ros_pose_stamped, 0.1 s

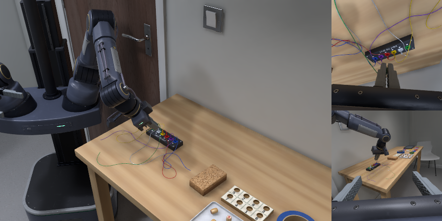R 400 -33 189, 32 94 -7, 95 -33 -1, 110. L 465 457 91, -27 54 -80, -96 -20 19, 3. Camera 1488 410 840, -83 7 -56, 11 99 -3
right_pose: {position: {x: 0.3996, y: -0.0331, z: 0.1892}, orientation: {x: -0.598, y: -0.421, z: -0.552, w: 0.400}}
right_gripper: {position: 0.1100}
left_pose: {position: {x: 0.4648, y: 0.4575, z: 0.0914}, orientation: {x: -0.718, y: 0.619, z: 0.294, w: 0.123}}
left_gripper: {position: 0.0029}

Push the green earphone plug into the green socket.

right_pose: {position: {x: 0.3997, y: -0.0332, z: 0.1892}, orientation: {x: -0.598, y: -0.421, z: -0.552, w: 0.400}}
left_pose: {position: {x: 0.4318, y: 0.4554, z: 0.0863}, orientation: {x: -0.824, y: 0.499, z: 0.242, w: 0.117}}
left_gripper: {position: 0.0000}
